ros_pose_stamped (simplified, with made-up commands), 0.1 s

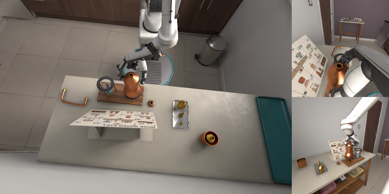R 583 -124 242, 50 -12 -86, -23 -97 1, 100, tips 21 5 177, 34 127 178, 9 127 178, -14 57 93, -31 55 85. Base. Camera 961 -65 940, -36 3 -93, -4 100 5
pose: {position: {x: 0.5827, y: -0.1242, z: 0.2424}, orientation: {x: 0.957, y: -0.111, z: 0.264, w: 0.034}}
gripper: {position: 0.1001}
thumb: {thumb_x: 0.0213, thumb_y: 0.0055, thumb_z: 0.1766}
index: {index_x: 0.0337, index_y: 0.1271, index_z: 0.1781}
middle: {middle_x: 0.0088, middle_y: 0.1266, middle_z: 0.1781}
ring: {ring_x: -0.0139, ring_y: 0.0568, ring_z: 0.0934}
little: {little_x: -0.0306, little_y: 0.0552, little_z: 0.0845}
base: {forward: 0.0000, left: 0.0000, turn_left: 0.000}

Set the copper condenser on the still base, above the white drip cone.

pose: {position: {x: 0.5795, y: -0.1243, z: 0.2475}, orientation: {x: 0.957, y: -0.111, z: 0.264, w: 0.034}}
gripper: {position: 0.0999}
thumb: {thumb_x: 0.0214, thumb_y: 0.0049, thumb_z: 0.1766}
index: {index_x: 0.0339, index_y: 0.1266, index_z: 0.1781}
middle: {middle_x: 0.0088, middle_y: 0.1268, middle_z: 0.1782}
ring: {ring_x: -0.0141, ring_y: 0.0564, ring_z: 0.0931}
little: {little_x: -0.0300, little_y: 0.0559, little_z: 0.0840}
